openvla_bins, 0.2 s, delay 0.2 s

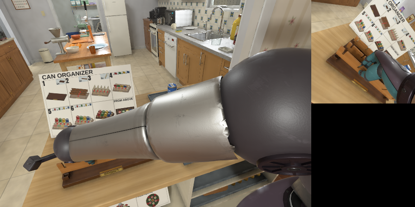R -223 193 536, 7 78 62, -43 -53 73, 1, tips 15 37 124, 21 54 125, 4 53 124, -12 50 121, -28 51 110. Base. Camera 528, -5 -82 -57

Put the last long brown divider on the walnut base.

128 131 130 128 128 128 0 128 128 128 128 128 128 128 128 128 128 128 128 128 128 128 128 128 128
